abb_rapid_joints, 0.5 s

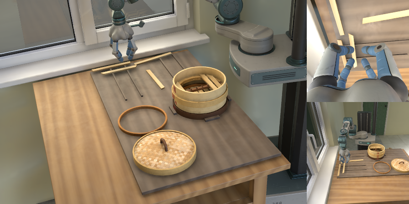R joints 55 -57 44 71 1 66 -50, 632 -124 108, -2 -1 -100, 62 78 -2, 37, tips 0 -28 157, 28 0 157, 0 28 157, -27 0 158. Torso joints 583. Base. Camera 622 1754 1045, -4 -84 -54, -99 11 -8
MoveAbsJ [54.9,-56.7,44.0,71.2,0.8,66.2,-50.4], vmax, fine, tool0;
g_MoveTo 37.0;
Set_thumb [0.0,-27.9,157.3];
Set_index [27.9,0.0,157.3];
Set_middle [0.0,28.0,157.5];
Set_ring [-27.4,0.0,157.6];
Set_torso [583.4];
Set_base [0.0,0.0,0.0];

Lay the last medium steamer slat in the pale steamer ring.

MoveAbsJ [55.6,-54.9,49.4,65.9,-0.1,64.7,-56.7], vmax, fine, tool0;
Set_thumb [0.0,-27.5,157.9];
Set_index [27.6,0.0,157.4];
Set_middle [0.0,28.2,157.5];
Set_ring [-27.8,0.0,157.7];
